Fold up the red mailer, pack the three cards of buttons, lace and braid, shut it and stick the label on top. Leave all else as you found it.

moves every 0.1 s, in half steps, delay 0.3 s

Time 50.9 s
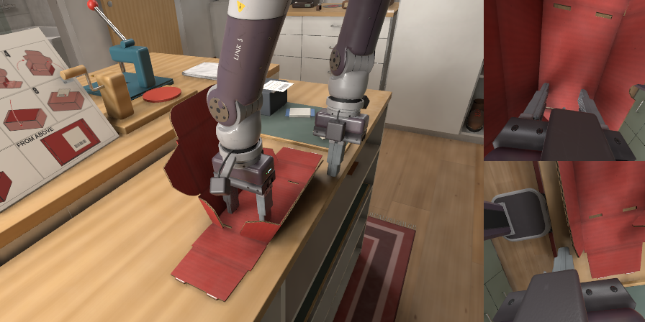C533 R541601389490598486415499553000e559480389 L495602361503600506585500448059e512488334

R436502513
R439500502
R438498494
R443496488
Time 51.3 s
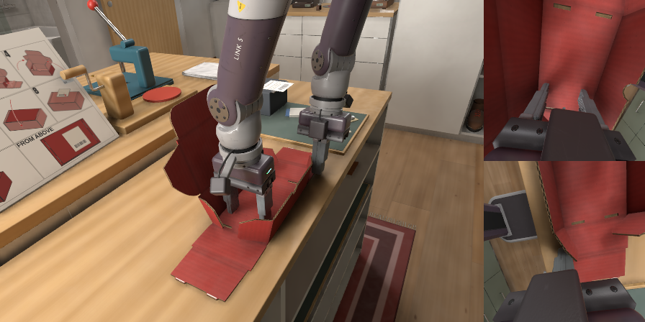C533 R532601392491599485415500552000e554482391 L495602361503600506585500448059e512488334

R450496481
R459498478
R469498478
R476498481
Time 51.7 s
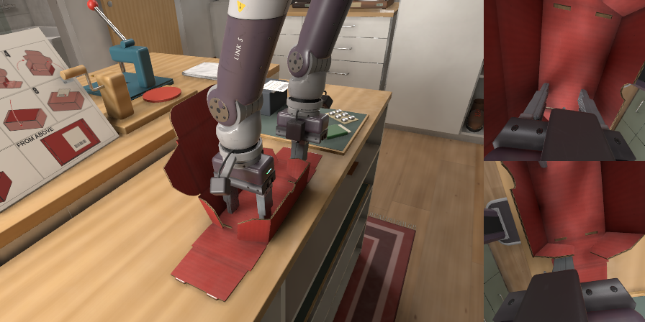C533 R522600391491599486415500553000e549484389 L495602361503600506585500448059e512488334

R484500484
R487500488
R491500491
R495502495498500500500
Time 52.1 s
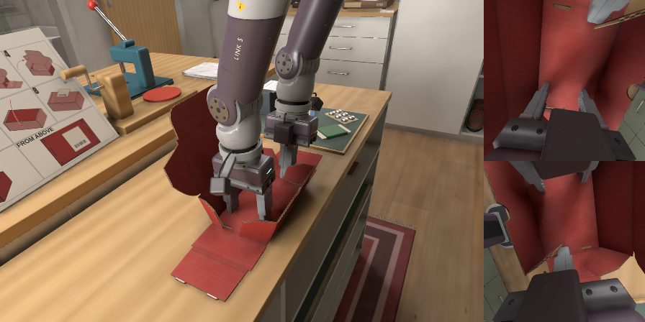C533 R516599386491599486415500553000e546484385 L495602361503600506585500448059e512488334

R496504501
R494508517
R494510529
R495508524
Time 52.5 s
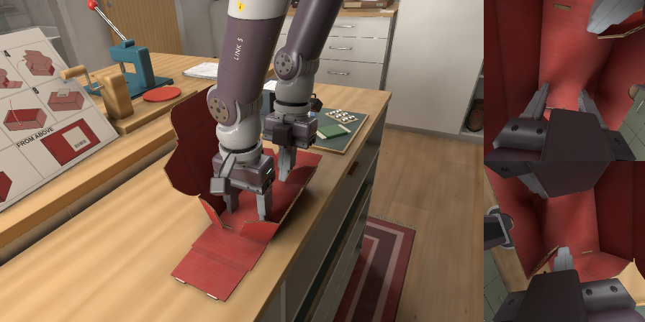C533 R515599384491599486415500553000e546483383 L495602361503600506585500448059e512488334

hold
R494504503
hold
R495502507500504500500
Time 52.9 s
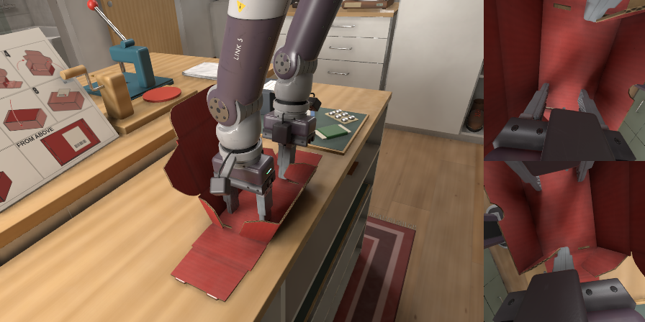C533 R516600388491598485415500553000e546485386 L495602361503600506585500448059e512488334

R508496542501518496500
R522492576501538492516
R527492580500564488500
R525494564500586486527
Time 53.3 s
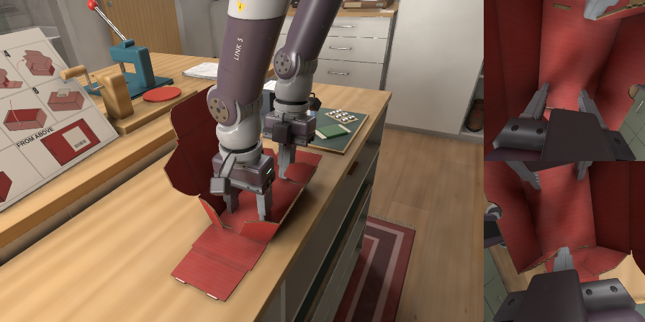C533 R516600389491598485415500553000e546485386 L495602361503600506585500448059e512488334

R519496549500598486500
R517500539498600486515
R514506532498600488500
R508508527497600490512
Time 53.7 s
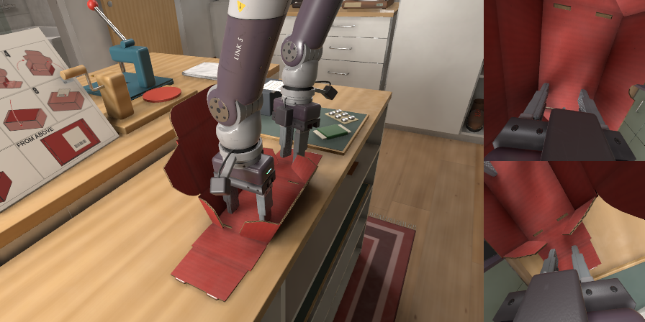C533 R522598403493599489446505584033e550483394 L495602361503600506585500448059e512488334

R505512521499592490500
R505516519499580492500
R503518510499550496500
R497514506
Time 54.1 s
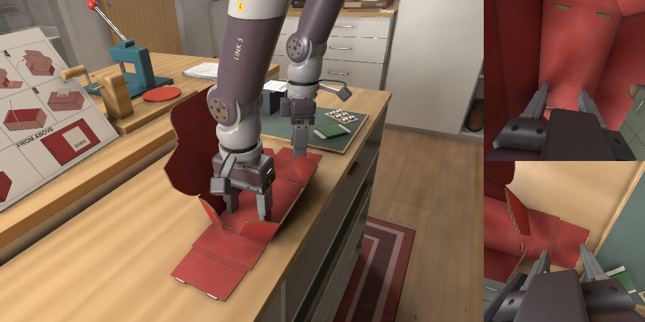C533 R526598410495600492517508598060e552482398 L495602361503600506585500448059e512488334

R494508503500502498500
hold
hold
R494504501
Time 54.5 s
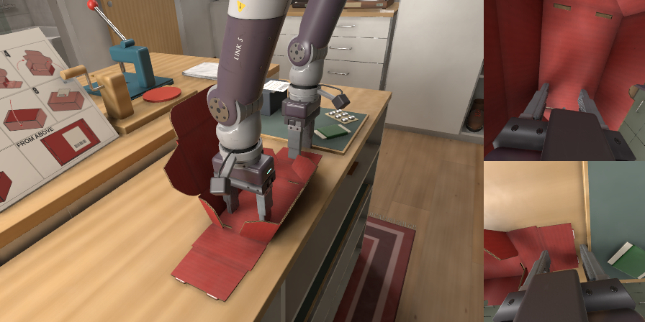C533 R527600412496600494553508584060e552484399 L495602361503600506585500448059e512488334

hold
hold
R494504501
hold
hold
R494504501
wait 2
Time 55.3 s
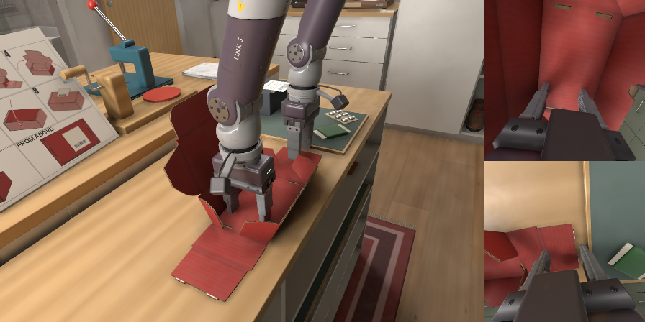C533 R527600412497600494553507585060e551484399 L495602361503600506585500448059e512488334

R494508503
R493512505500498500500
R494514503
R494514501
R494512501
R494510501
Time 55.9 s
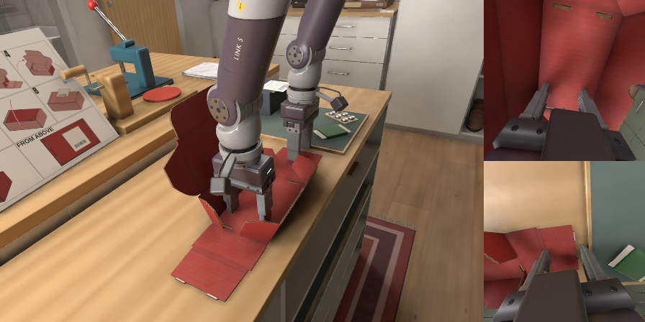C533 R527601412497600494552507585060e551485399 L495602361503600506585500448059e512488334

R494510501
hold
R494510501
hold
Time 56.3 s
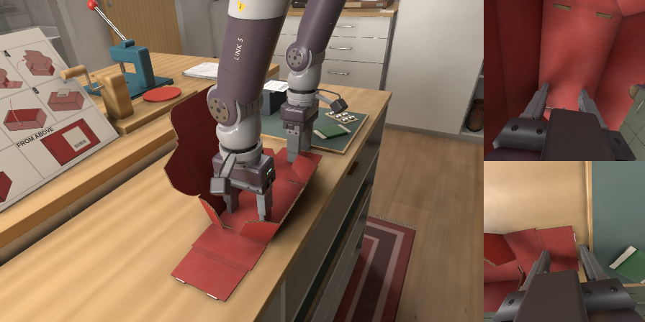C533 R527602412497600495552506585060e550486399 L495602361503600506585500448059e512488334

hold
R492508499
R491506495
R487506490
R484506486
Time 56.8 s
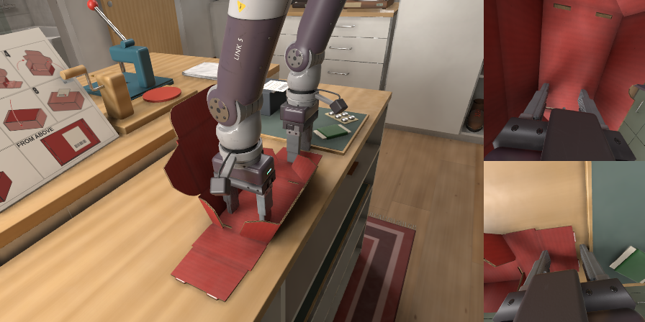C533 R527602412497600495552506585060e550486399 L495602361503600506585500448059e512488334

R486506488
hold
hold
R491500495
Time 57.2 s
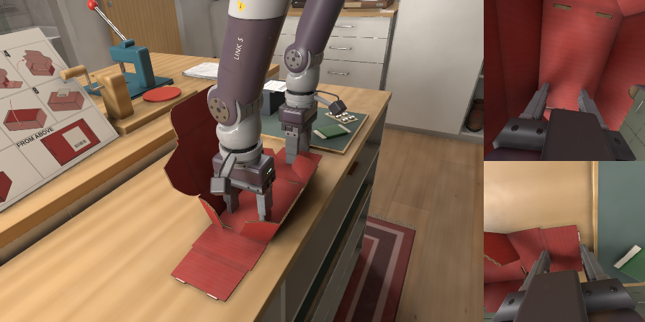C533 R526602410497600495552506585062e549486398 L495602361503600506585500448059e512488334

R491492495
R489480492
R486472488
R481468479
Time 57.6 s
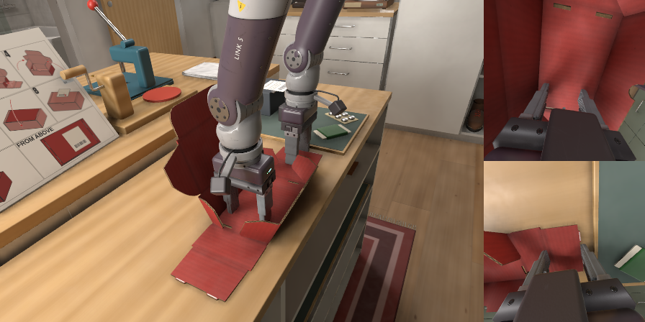C533 R526601410497600495552506585062e550485397 L495602361503600505585500448059e512488334

R476472470
R473480464496500501507
R471492462496500501490
R483504479494500503500
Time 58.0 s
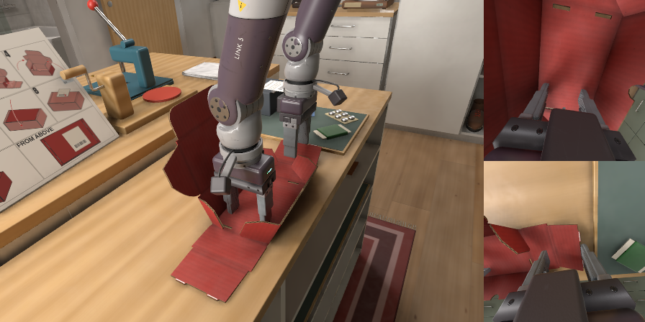C533 R524594408497600496552504585064e550480394 L495602361503600505585500448060e512488334

R494512499
R495518503494500503460
R492516499500500500460
R487524488498500500468
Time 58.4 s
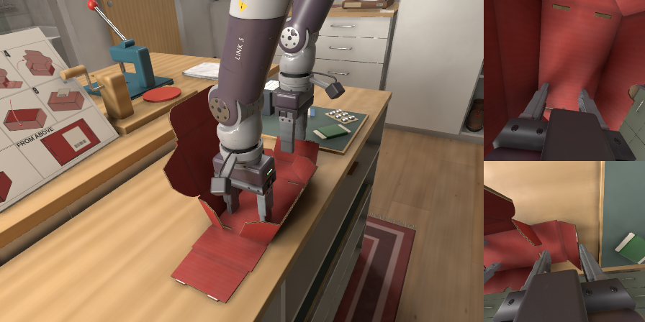C533 R522590405498600497552503586056e550477391 L495602361503600505585500448060e512488334

R487528490
hold
hold
hold
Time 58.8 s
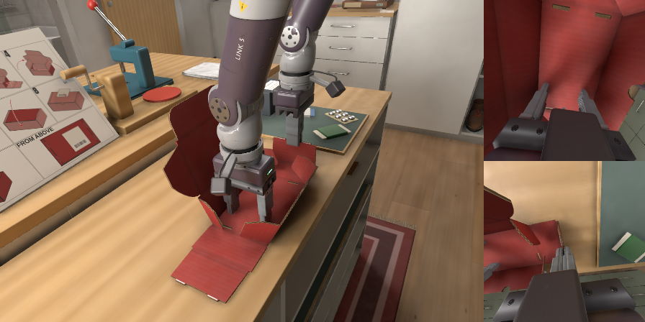C533 R522590405499600498551502586003e550477391 L495602361503600506585500448059e512488334

R494510499
R492496497500502500500
R487478490504502499500
R482460483506502497500
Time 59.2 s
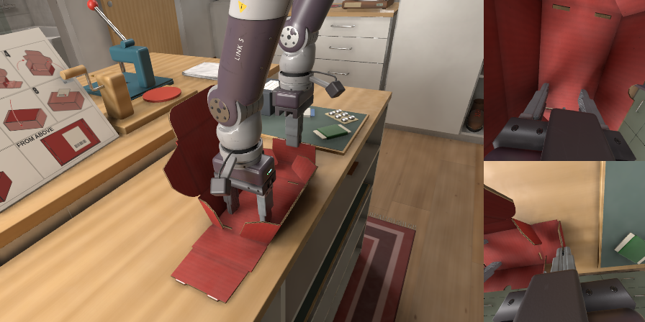C533 R522590405499600497551503586002e550477391 L495602361503600506585500448059e511488334

R476456472506502497500
R470462466506502497500
R469472461506502497500
R467480459506502499500
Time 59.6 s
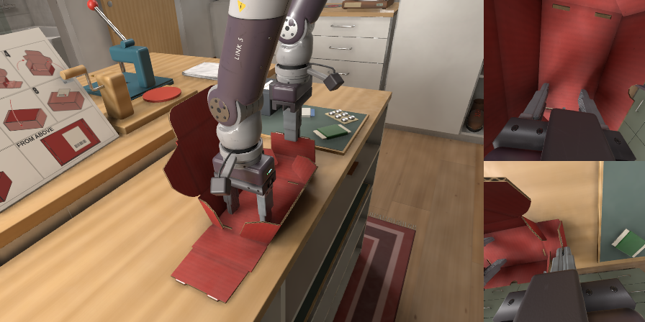C533 R521584402501600501551499586002e551473388 L495602361503600505585500448059e512488334

R469488461504502499500
R470496468
R477504479
R485510490497500504500
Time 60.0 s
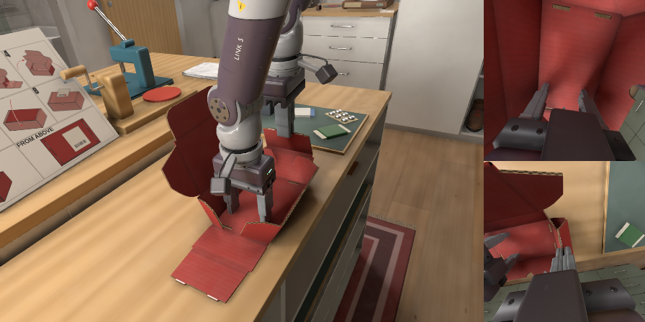C533 R516577393505600507551491585004e549469378 L495602361503600505585500448059e512488334

R488514498
R492514501
R492510503
hold
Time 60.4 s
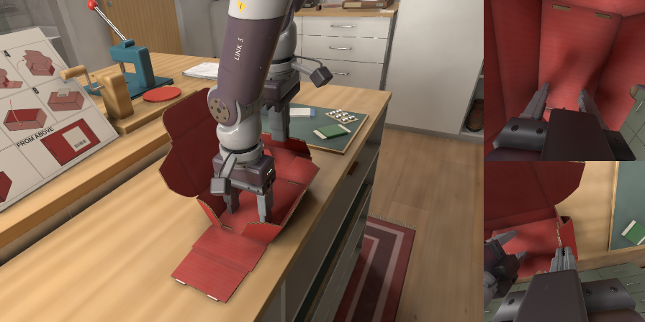C533 R514577389505600507551492586005e548470376 L495602361503600505585500448059e512488334

hold
R492510503
R492514503
R492514503
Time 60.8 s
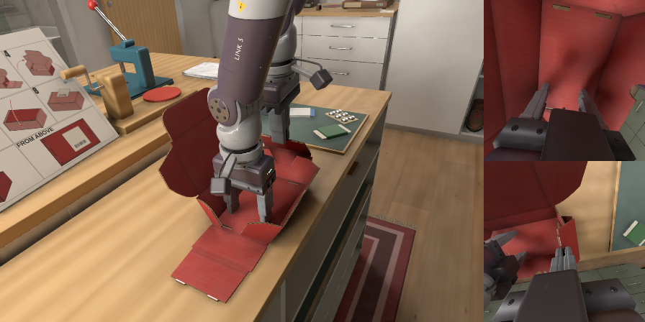C533 R514578389505600506551492586005e548470376 L495602361503600505585500448059e512488334

hold
hold
hold
R492510503
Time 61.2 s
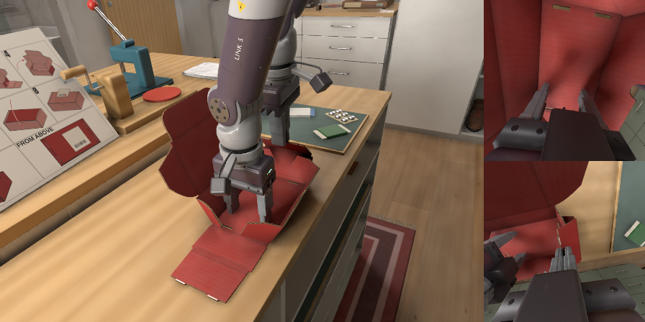C533 R514580389505600506551492586006e547471376 L495602361503600505585500448059e512488334

R492514503
hold
hold
hold
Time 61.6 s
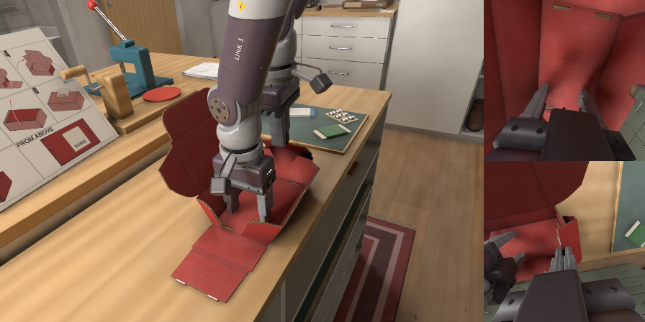C533 R514580389505600506551492586006e547471376 L495602361503600505585500448059e512488334

R492510503
R492514503
hold
hold
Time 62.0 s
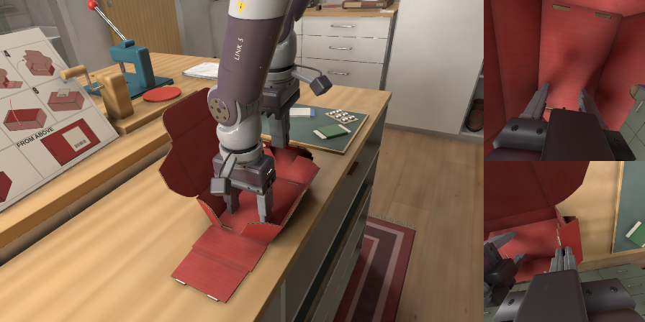C533 R514581389505600506551492586006e547472376 L495602361503600505585500448059e512488334

hold
L500476500500500500506
L499434496498498502525
L493412481497498508500
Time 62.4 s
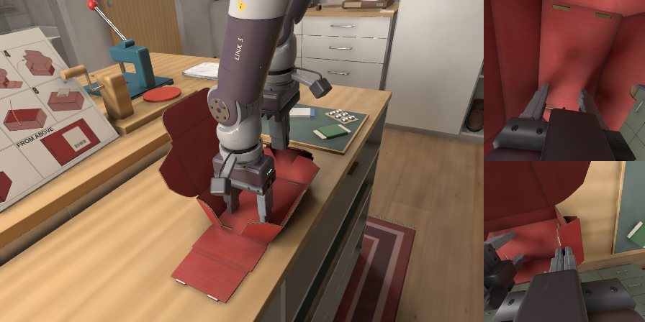C533 R514582389505600506551492586006e546473376 L495602361503600505585500448059e512488334

L492422458496498512510
R498504502 L492452438502498516500
L496482429506498517500
L501500452505500511500
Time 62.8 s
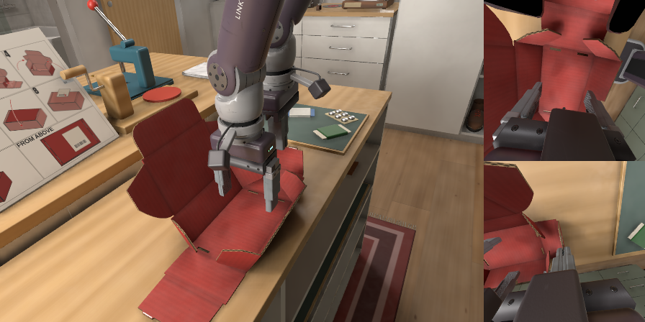C533 R513582390504600506551493585002e547472376 L495589358500600503586502448094e515478331

L500506482
hold
hold
hold
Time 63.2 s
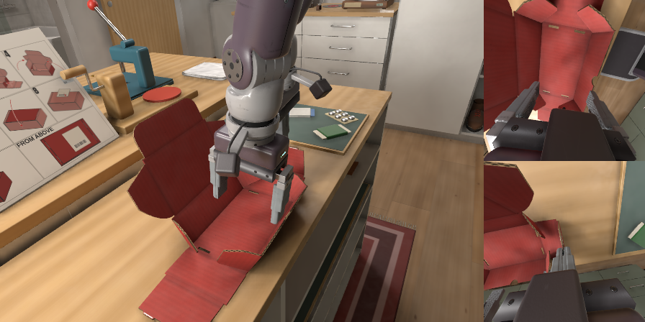C533 R513582389504600506551493585002e547473377 L496584346490599507585512449094e518467323

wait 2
L494502499
hold
L494502499
hold
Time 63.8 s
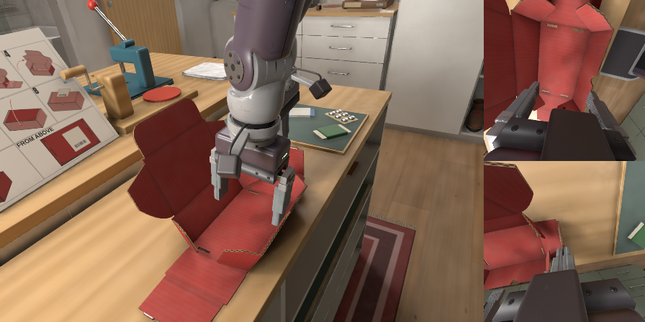C533 R513582389504600506551493585002e547473377 L496585346490599506585512449094e518467323

hold
hold
R511506526498502502500 L494512527499500492483
R523508550 L495520554500502484466
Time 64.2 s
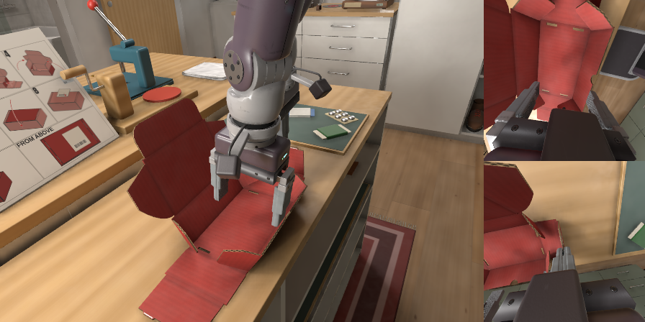C533 R513582389504600506551493585002e546473377 L496585346490599506585512449094e518467323

R532510563495500503500 L495524566500502482500
R530508561 L495526564500502482500
R519506539 L496548542500500488500
L496566518
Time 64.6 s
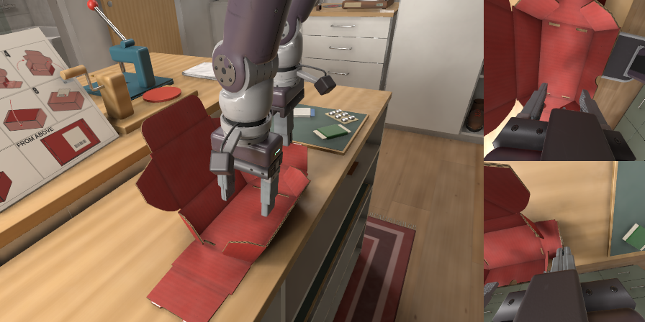C533 R517583396503600504552495585002e548472380 L495587352497600506586506449060e516470325

L495562503
L496542501
L498524502
L497514504
